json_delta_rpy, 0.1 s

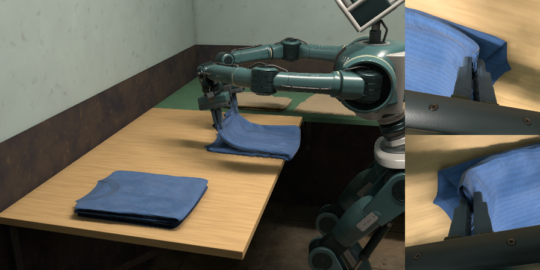R 552 -104 903, -18 0 -98, -98 0 18, 5. L 555 112 903, -19 -1 -98, 98 0 -19, 5. Base. Camera 61 1836 1489, 29 -90 -33, -95 -30 -3

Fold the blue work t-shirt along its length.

{"right": {"position": {"x": 4.6, "y": 0.2, "z": -9.3}, "rotation": {"roll": 0.0, "pitch": 0.7, "yaw": 0.0}, "grip": 0.06}, "left": {"position": {"x": 3.7, "y": -0.5, "z": -9.6}, "rotation": {"roll": -0.1, "pitch": 0.3, "yaw": -0.1}, "grip": 0.00}}
